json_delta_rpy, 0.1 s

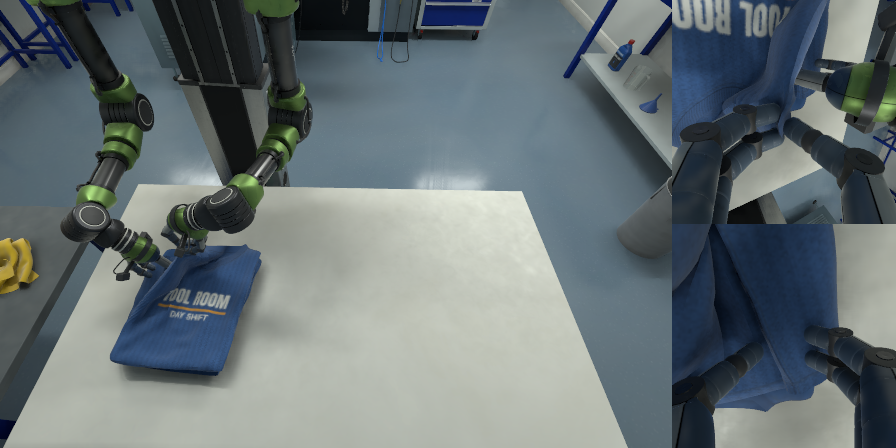R 406 -110 868, 0 -3 -100, 0 -100 3, 34, tips 0 -26 146, 12 25 146, -12 25 146. L 383 2 992, 0 -47 -88, 0 -88 47, 0, tips 0 8 143, 12 -11 145, -12 -6 145. Base. Camera 766 426 1677, -58 -6 -81, -11 99 0

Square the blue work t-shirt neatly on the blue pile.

{"right": {"position": {"x": -0.1, "y": 0.0, "z": -0.8}, "rotation": {"roll": -0.1, "pitch": 0.0, "yaw": 0.0}}}
